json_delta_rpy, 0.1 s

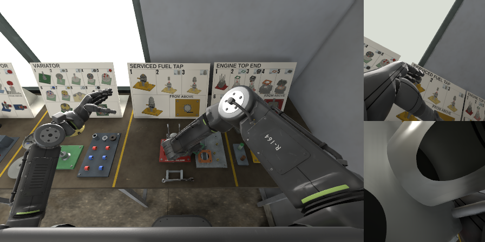R 442 -57 12, -7 -21 -98, 76 -65 9, 2, tips 14 27 91, 16 46 92, 5 37 54, -9 34 49, -18 34 44. L 503 255 299, 38 -90 -22, -92 -35 -17, 81, tips 13 10 103, 18 -89 104, 3 -89 105, -11 -90 102, -24 -88 86. Base. Head 0 53. Camera 124 1 676, 61 0 -80, 0 -100 0

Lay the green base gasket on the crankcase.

{"right": {"position": {"x": 0.6, "y": 0.0, "z": 8.4}, "grip": 0.00}, "left": {"position": {"x": 0.4, "y": 0.0, "z": -0.2}}}
